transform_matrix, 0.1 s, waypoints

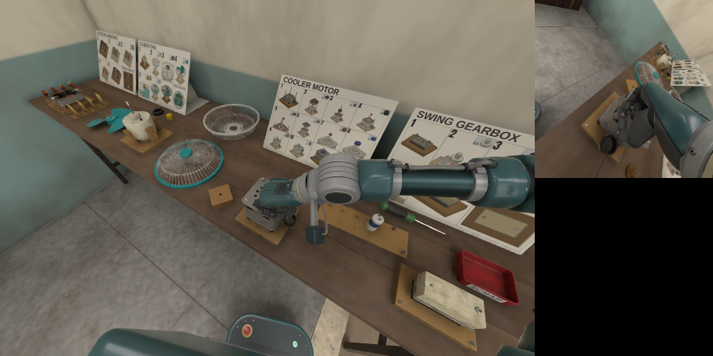R 375 49 115, 11 5 -99, 9 99 6, 7, tips 17 31 107, 18 63 108, 7 44 74, -10 40 66, -21 39 60. Base. Camera 129 13 554, 63 13 -76, 20 -98 0
matrix: -0.990 0.092 0.108 0.375 0.098 0.994 0.049 0.049 -0.103 0.059 -0.993 0.115; gripper: 0.007; thumb: 0.017 0.031 0.107; index: 0.018 0.063 0.108; middle: 0.007 0.044 0.074; ring: -0.010 0.040 0.066; little: -0.021 0.039 0.060
base: 0.000 0.000 0.000

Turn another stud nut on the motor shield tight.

matrix: -0.866 -0.486 0.115 0.376 -0.482 0.874 0.059 0.051 -0.129 -0.005 -0.992 0.117; thumb: 0.018 0.031 0.107; index: 0.018 0.062 0.108; ring: -0.010 0.040 0.065
